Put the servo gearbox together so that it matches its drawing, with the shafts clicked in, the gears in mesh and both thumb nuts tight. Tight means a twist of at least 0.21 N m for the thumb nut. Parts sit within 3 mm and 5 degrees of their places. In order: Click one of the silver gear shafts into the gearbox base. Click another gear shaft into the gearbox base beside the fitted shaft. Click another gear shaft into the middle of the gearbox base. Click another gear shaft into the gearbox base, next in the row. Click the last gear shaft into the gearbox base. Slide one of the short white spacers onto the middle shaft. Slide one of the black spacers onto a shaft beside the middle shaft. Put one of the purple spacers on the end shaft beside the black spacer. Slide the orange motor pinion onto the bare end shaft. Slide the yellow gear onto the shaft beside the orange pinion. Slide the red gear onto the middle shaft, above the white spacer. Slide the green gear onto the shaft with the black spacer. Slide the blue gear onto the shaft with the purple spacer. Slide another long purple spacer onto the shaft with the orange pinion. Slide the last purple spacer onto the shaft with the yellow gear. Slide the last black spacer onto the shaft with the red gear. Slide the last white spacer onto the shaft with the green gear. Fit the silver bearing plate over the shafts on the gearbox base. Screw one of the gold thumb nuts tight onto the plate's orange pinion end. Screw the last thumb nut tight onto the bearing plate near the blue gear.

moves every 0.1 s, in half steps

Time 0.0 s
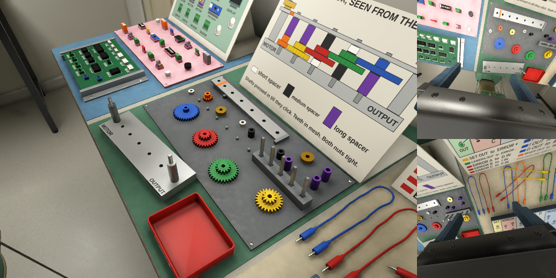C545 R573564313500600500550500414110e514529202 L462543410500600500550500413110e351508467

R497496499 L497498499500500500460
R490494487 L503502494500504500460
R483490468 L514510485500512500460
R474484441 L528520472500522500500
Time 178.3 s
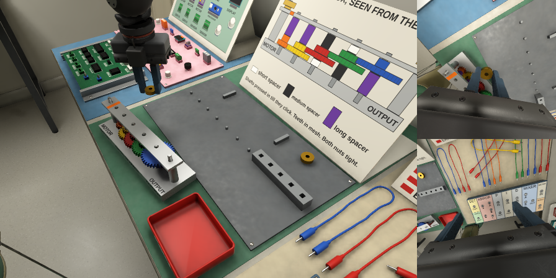C545 R555555271500600500550500413110e498540166 L460600394500600499599500488025e365524474

L434478495500464500500e456482500
L436476494500464500500
L436478494500464500500
L437478496501464502500
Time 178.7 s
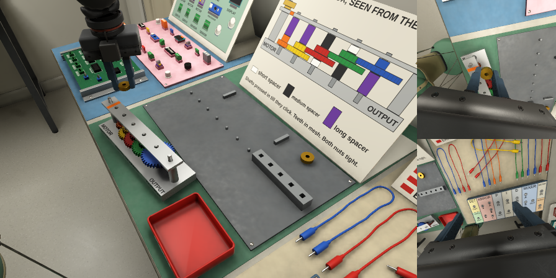C545 R555555271500600500550500413110e498540166 L446595392500600500599500516025e353521474

L441480495499466503500
L453484495498472501500
L468488498500482500500e478494499
L481492500500492500500
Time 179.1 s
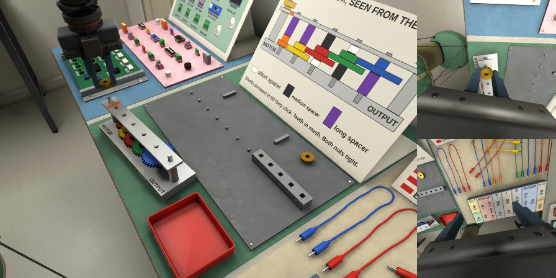C545 R555555271500600500550500413110e498540166 L437592391500600500594500534025e344520474

hold
hold
hold
hold
hold
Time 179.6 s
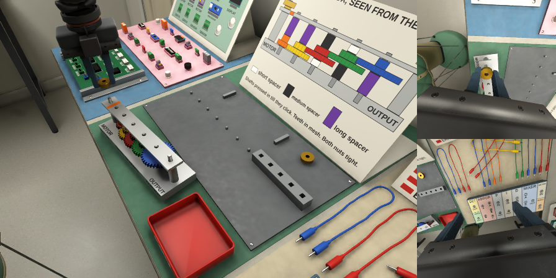C545 R555555271500600500550500414110e498540167 L437592391500600500594500534025e343519474

hold
L499516494
L499534491
L499534494
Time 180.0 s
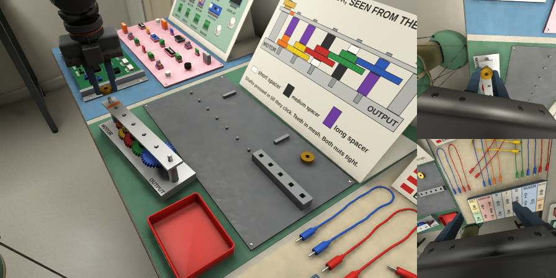C545 R555555271500600500550500413110e498540167 L438597390500600500594500534025e346520475

L499526498
L497520499
L497516502
L497508502
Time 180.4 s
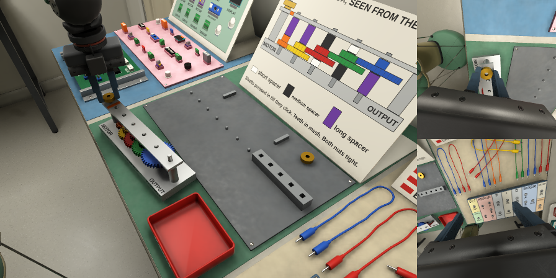C545 R555555271500600500550500414110e498540167 L438601390500600500594500534025e348522475

hold
hold
L498502501500546500500e512510505
L498502501500592500500
L498502501500606500500e517532513
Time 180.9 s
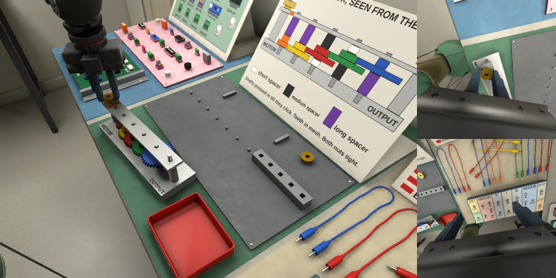C545 R555555271500600500550500413110e498540167 L438601390500600500600500500025e348525477

L497502499500610500500
L497502499500610500500e516530511
L497502499500610500500
L497502499500612500500e513530513
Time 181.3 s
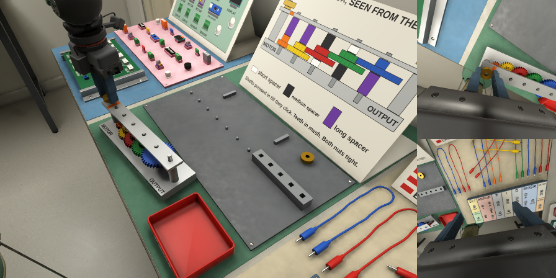C545 R555555271500600500550500413110e498540167 L438601390500600500568500427025e350531479

L497502499500612500500
L496502500500610500500e512528509
L497502502500610500500
L497502502500612500500e512528509
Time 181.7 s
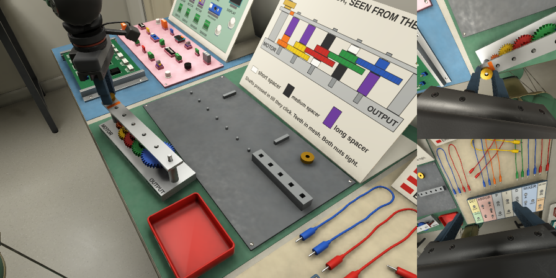C545 R555555271500600500550500413110e498540166 L438601390500600500492500400025e351536481

L497502502500612500500
L497502502500610500500e513526506
L497502502500612500500
L497502502500612500500e513528506
